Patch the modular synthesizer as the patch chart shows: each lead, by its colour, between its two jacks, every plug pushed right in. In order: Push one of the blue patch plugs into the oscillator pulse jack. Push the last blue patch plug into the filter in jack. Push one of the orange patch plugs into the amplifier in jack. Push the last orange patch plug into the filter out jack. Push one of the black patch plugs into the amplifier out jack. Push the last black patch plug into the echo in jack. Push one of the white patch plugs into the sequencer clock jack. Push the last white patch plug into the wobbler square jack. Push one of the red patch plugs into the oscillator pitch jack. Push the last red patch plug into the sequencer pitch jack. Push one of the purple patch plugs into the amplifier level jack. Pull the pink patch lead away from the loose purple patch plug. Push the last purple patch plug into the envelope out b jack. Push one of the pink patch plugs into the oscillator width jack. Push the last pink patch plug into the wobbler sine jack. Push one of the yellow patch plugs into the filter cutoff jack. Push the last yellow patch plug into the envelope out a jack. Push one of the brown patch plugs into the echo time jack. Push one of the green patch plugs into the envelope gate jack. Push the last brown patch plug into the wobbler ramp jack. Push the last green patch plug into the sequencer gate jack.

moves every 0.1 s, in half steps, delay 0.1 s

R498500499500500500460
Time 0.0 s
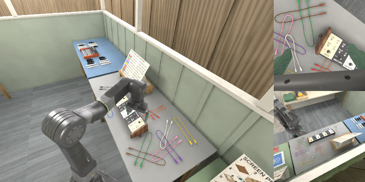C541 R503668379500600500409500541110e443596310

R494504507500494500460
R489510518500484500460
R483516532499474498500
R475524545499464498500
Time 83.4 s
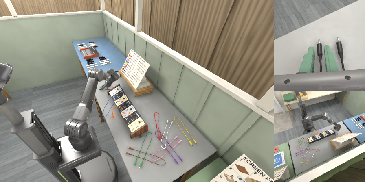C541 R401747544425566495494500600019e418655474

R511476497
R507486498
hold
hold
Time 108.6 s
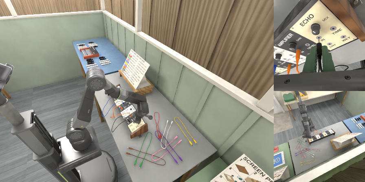C541 R499727416476593528484524404010e446607394

R504508501
R504510501
R503512503
R503512503
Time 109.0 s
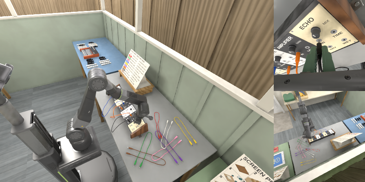C541 R500728417476593528484525404010e448608395

R503512503
R505516504
R505516504
hold
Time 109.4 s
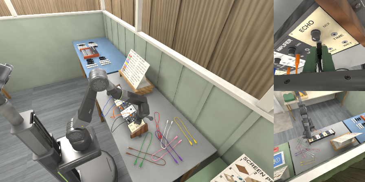C541 R501730417476593528484525404010e449609396

hold
R500504500
R500500500499500498510
R500500500498500499508
hold
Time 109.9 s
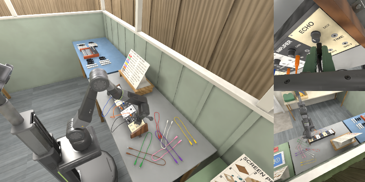C541 R501730417476593528484524404010e449609396

hold
R500500500501500498500
hold
R498496499
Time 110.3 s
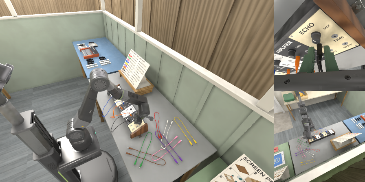C541 R501731417476593527485524404018e449610396

R502484494
R505466489
R506446485
R505432483
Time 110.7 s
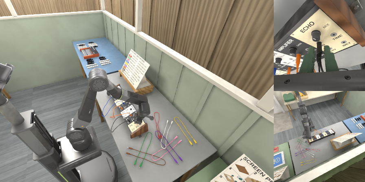C541 R502727416476593527484524404018e448608395

R500414479499504502500
R496402478499512504508
R504416487500534508500
R518440497502556515500
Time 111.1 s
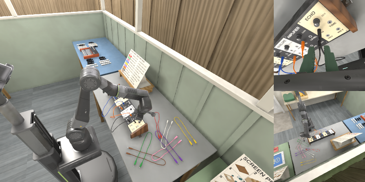C541 R502709412476593528480524405018e438603390

R528464504500564521500
R531478509500564523500
R530488511501564525500
R530492511503564526500
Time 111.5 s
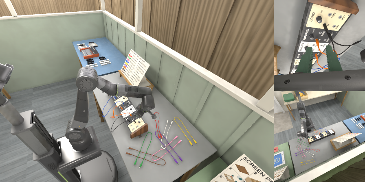C541 R508700412479590539438518424026e437603387

R533496509503564526500
R535500510503564528500
R535502510502562530500
R532504511501562532500
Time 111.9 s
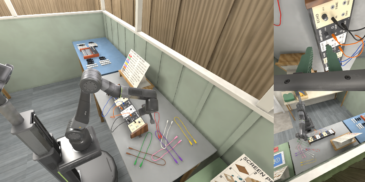C541 R515699414483585550407503463026e443605386

R532508511503562532500
R533510509503560534500
R533514507503558534500
R533516507504558537500
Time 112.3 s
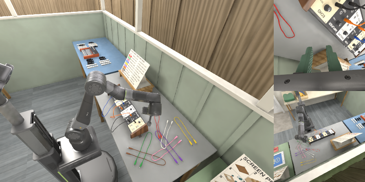C541 R524701417488580559404475514026e450609385

R531518507504558537500
R533518507504558537500
R531520507506556539500
R530520504505556541500
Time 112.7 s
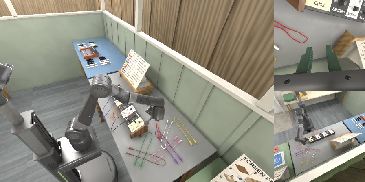C541 R531705418493575565426452547026e455611385

R530520504507556541500
R530520504507554541500
R532524503507554541500
R532524503507554541500
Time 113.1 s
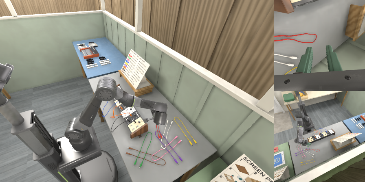C541 R538710419498571571469432567026e462616383

R532522503509554542500
R530522504511552543500
R530524504510552544500
R531526502510552544500
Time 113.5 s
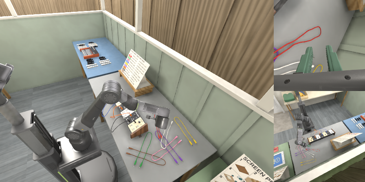C541 R546715420505566575520426564026e467620382

R532524503513552543500
R531524502513550543500
R531526502512550545500
R531528502514550546500
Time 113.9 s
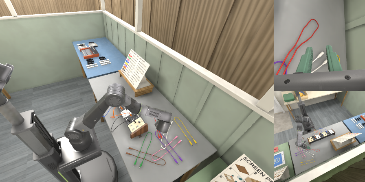C541 R554721420513562577566436541026e473625382

R532528503517550544500
R532528505517550544500
R529530506517548544500
R529532508517546542500
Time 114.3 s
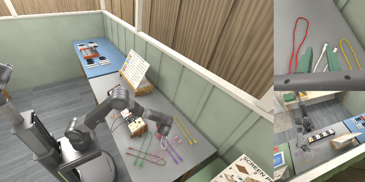C541 R561728421521559578593462503026e478630381

R528534510518542538500
R526536511515536533500
R520540516512526524500
R517540521508518515500
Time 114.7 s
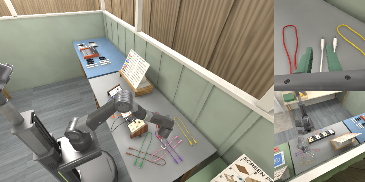C541 R568736423528557578595493470026e483637382

R509534519
R504524516500500500500
R499510510499498498500
hold
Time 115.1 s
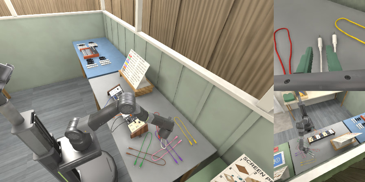C541 R571744427530556577593501464026e488643384

hold
hold
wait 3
R498496501
hold
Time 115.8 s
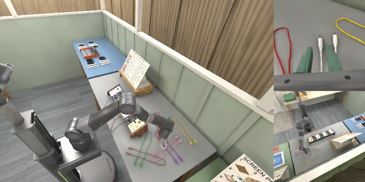C541 R571744427530556577593500464026e488642384

hold
hold
R502506509500500500495
R506516516
R509522521
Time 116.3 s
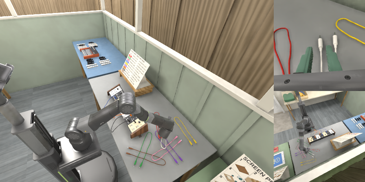C541 R571744428530556577593500464026e488643385

R508520523
R506518523
R505516520
R503512513
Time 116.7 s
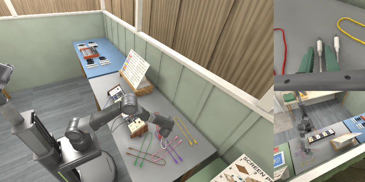C541 R573749433530556577593500464021e491647388

R502508509
R501502504
R499500504500500500479
hold
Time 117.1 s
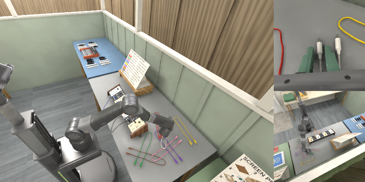C541 R574752435530556577593500464021e492649389

hold
hold
hold
hold
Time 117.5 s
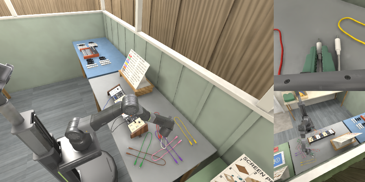C541 R574752435530556577593500464010e492650389

hold
hold
R501486504500502500500
R501474504
R484462489495492495500
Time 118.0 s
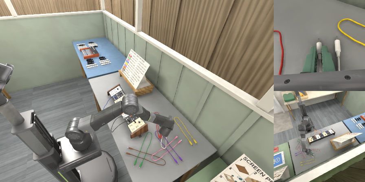C541 R575750435530556577593501463010e491649389

R463458469488480490500
R444454449480468484500
R429456436472460480500
R417458427471452479500
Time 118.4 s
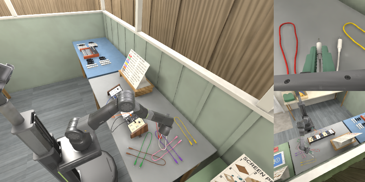C541 R566741427523562575597488480010e486640387

R412458421471448477500
R411458419471448477500
R409460416471448479500
R409462416472446482500
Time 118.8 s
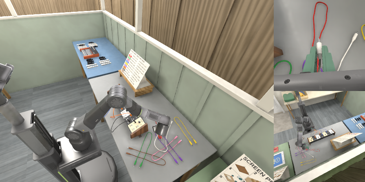C541 R547732410508575566593471521010e475627381

R409462416473446484500
R410462414475448487500
R410462414476448489500
R410462414477448492500
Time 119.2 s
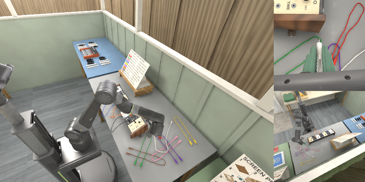C541 R528724391495586551573468560010e462616378

R410460414477450493500
R412456413477450493500
R415452412479448494500
R421446413478448496500
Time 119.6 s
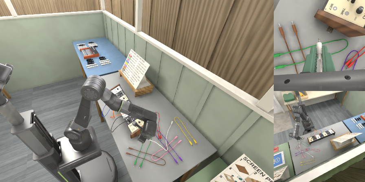C541 R507714370484594530539478590010e444605375

R427440413476448495500
R435430415476448495500
R444420418475448493500
R460410422474448490500
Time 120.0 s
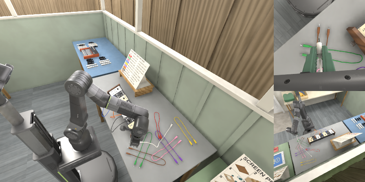C541 R495701353480598510506491599010e431601375

R474400428472450488500
R494392440471450484500
R512386451472450482500
R527382462473454478500
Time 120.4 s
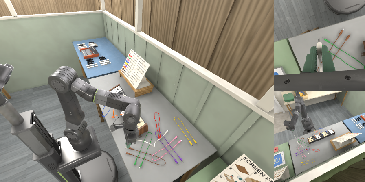C541 R491679339493598484468512594010e414596377

R539382472474456476500
R547386482474458476500
R551392487474460474500
R550402493476466475500
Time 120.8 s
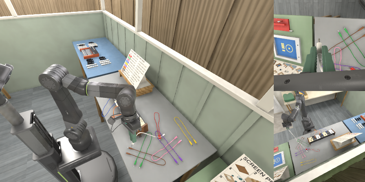C541 R500654333518593467444537574010e403595379

R546414498479472479500
R541428503482476482500
R534440503486480484500
R526450503489484487500
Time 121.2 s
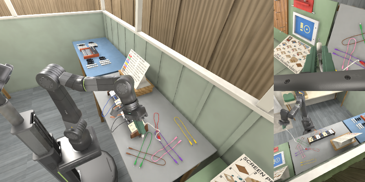C541 R510636333539583460437556554010e399595379

R520464504492488492500
R510480501495494495500
hold
R499500502
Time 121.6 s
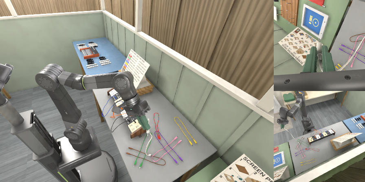C541 R514629333546578458437562547010e398595379

hold
R499500502
hold
hold
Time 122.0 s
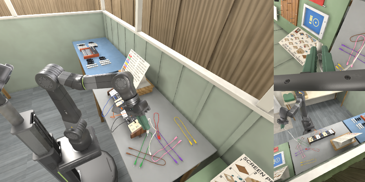C541 R514630333546578458437562547010e398595379

R499500502
hold
hold
hold
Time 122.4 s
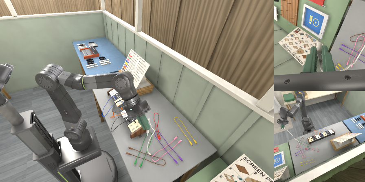C541 R514630333546578458437562547010e398595379

hold
hold
R498484499
R499466502
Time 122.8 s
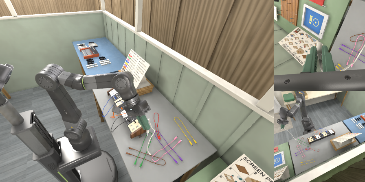C541 R514629333546578459437562547010e398595379

R511448512499496496500
R526436524499490489500
R543422539499484483500
R557410549498478477500
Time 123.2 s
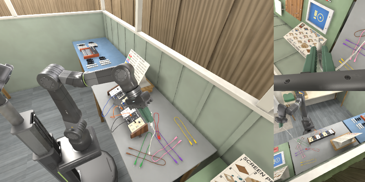C541 R518617336552576461438565544010e400595379

R565404558497476472500
R566402560496476470500
R567400565495474467500
R568402567495474465500
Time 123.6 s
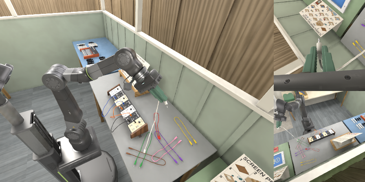C541 R532596349572562470446578531010e405595380

R565404572495474465500
R558406581495474465500
R545408590497474468500
R532414599498472470500
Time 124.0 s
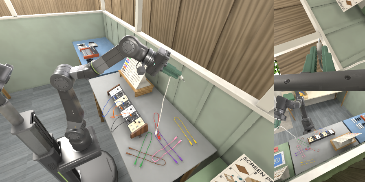C541 R547573368591539486464592518010e414596382

R513426610500472477500
R494438617500470484500
R472450621501468490500
R452466619501468498500
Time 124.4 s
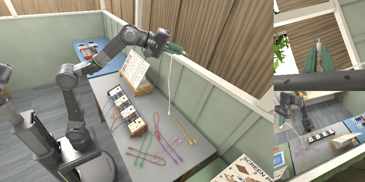C541 R548560390596527504473595512010e416597384

R436480617503468505500
R429490613502466509500
R423498609501466511500
R419502604501466513500
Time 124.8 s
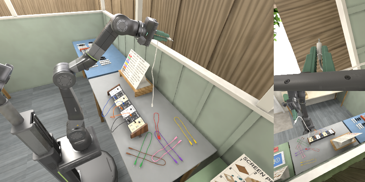C541 R535556415592530526467594506010e411596385

R415506601501466513500
R414508600501466513500
R412508600501466513500
R412510598501464513500
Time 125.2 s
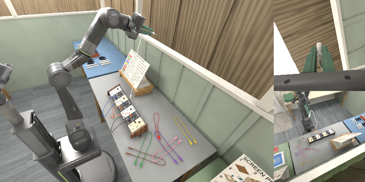C541 R517557438580537548459591497010e406596384

R410510599501462511500
R410508599502462509500
R409508601502464509500
R411510602504464509500
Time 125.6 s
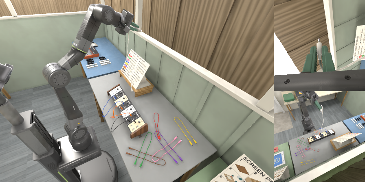C541 R498559460561542567455588486010e403595384

R411512602504464507500
R411512602504464507500
R411512602506464508500
R413514602507466506500
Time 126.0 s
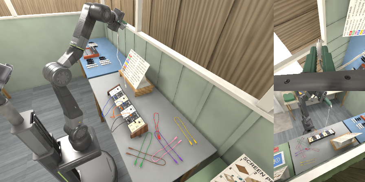C541 R478561482540542582455587477010e403596385

R415516601507468504500
R417518603507468504500
R419520602507470504500
R421522602509474505500
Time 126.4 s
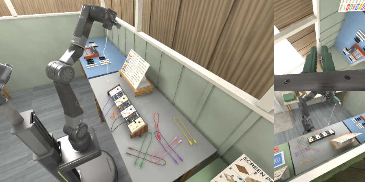C541 R460564505518539591459587471010e404596391

R424524601509476505500
R424528601509476505500
R426534600510478503500
R429538598510480503500
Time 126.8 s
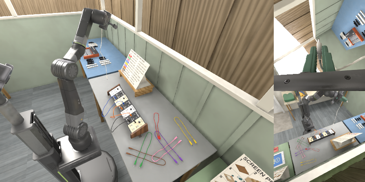C541 R441570530499532595463588470010e405598403

R429544596510482503500
R430552593508484502500
R435566583504486501500
R442580573498486501500
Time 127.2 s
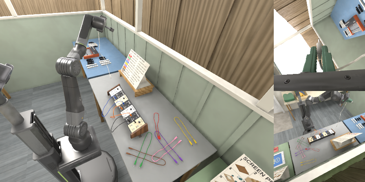C541 R426582551486527595465589470010e404601414

R454596553492488500500
R465612534484490498500
R481622509476490495500
R493630488471492494500
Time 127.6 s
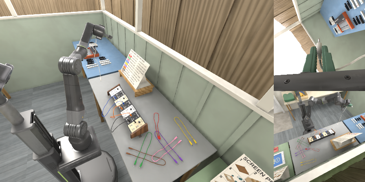C541 R418603560480536591469586460010e404603419

R504628470469494493500
R510624457467494493500
R517622449466494495500
R522620444466494495500
